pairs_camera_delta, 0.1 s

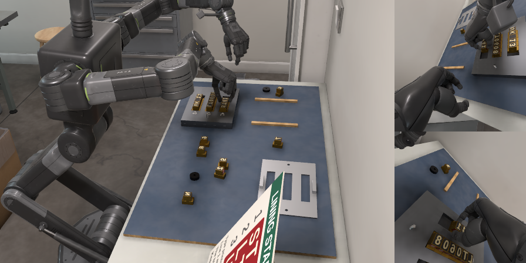R 99 -115 1513, 6 90 43, 98 3 -20, 10, tips 15 28 125, 16 62 126, 6 45 63, -10 43 56, -22 42 51. L 137 -269 1642, 5 84 54, -49 -46 75, 17, tips 15 -25 124, 15 -69 125, 6 -43 74, -10 -40 66, -21 -39 59. Base. Camera 1670, -5 -83 -55

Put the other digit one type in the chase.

R: position x=+0 y=+0 z=+0 grip=+4 thumb thumb_x=+0 thumb_y=-3 thumb_z=+0 index index_x=+0 index_y=+4 index_z=+0 middle middle_x=+0 middle_y=+0 middle_z=+1 ring ring_x=+0 ring_y=+0 ring_z=+2 little little_x=+1 little_y=-1 little_z=+1 | L: position x=+0 y=+0 z=+0 grip=+1 thumb thumb_x=+0 thumb_y=+0 thumb_z=+0 index index_x=+0 index_y=+0 index_z=+0 middle middle_x=+0 middle_y=+0 middle_z=+0 ring ring_x=+0 ring_y=+0 ring_z=-1 little little_x=+0 little_y=+0 little_z=+0 | base forward=+0 left=+0 turn_left=+0.0
